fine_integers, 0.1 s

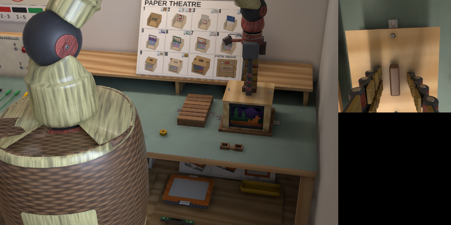R 483 -526 941, -1 0 -100, -97 26 1, 42. Base. Camera -913 -274 1708, 85 2 -52, -1 -100 -5
48344,-52636,94132,19092,-24913,-100,4229,0,0,0

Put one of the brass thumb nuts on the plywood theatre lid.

48341,-52595,94267,19102,-24927,-87,4232,2,-25,-1
